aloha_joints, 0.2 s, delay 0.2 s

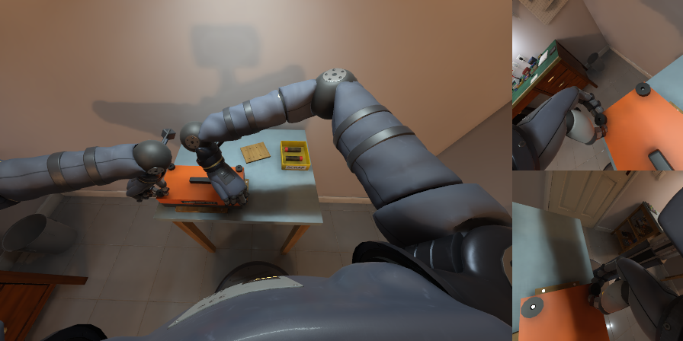R joints 92 7 -106 93 116 -95 -130, 377 -14 84, 7 4 -100, -83 -55 -8, 21, tips 15 29 124, 24 65 125, 7 65 125, -10 40 66, -21 39 60. L joints 86 43 -102 121 64 -107 149, 444 221 85, -3 -7 -100, -32 -94 8, 23, tips 16 -28 124, 24 -66 125, 7 -65 125, -10 -40 66, -22 -39 60. Torso joints 710. Base. Head -14 55. Camera 120 -17 571, 56 -14 -82, -24 -97 0
[1.509, 0.749, -1.783, 2.108, 1.117, -1.872, 2.605, 0.24, 0.016, -0.028, 0.124, 0.024, -0.066, 0.125, 0.007, -0.065, 0.125, -0.010, -0.040, 0.066, -0.022, -0.039, 0.060, 1.597, 0.125, -1.858, 1.628, 2.018, -1.651, -2.276, 0.22, 0.015, 0.029, 0.124, 0.024, 0.065, 0.125, 0.007, 0.065, 0.125, -0.010, 0.040, 0.066, -0.021, 0.039, 0.060, 0.710, 0.000, 0.000, 0.000, -0.243, 0.959]

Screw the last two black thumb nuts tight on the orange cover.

[1.511, 0.754, -1.787, 2.117, 1.105, -1.864, 2.584, 0.22, 0.015, -0.027, 0.124, 0.024, -0.062, 0.126, 0.007, -0.065, 0.125, -0.010, -0.040, 0.066, -0.021, -0.039, 0.059, 1.595, 0.133, -1.854, 1.628, 2.026, -1.644, -2.252, 0.04, 0.016, 0.045, 0.120, 0.023, 0.057, 0.124, 0.005, 0.058, 0.122, -0.010, 0.040, 0.063, -0.020, 0.039, 0.057, 0.710, 0.000, 0.000, 0.000, -0.242, 0.959]
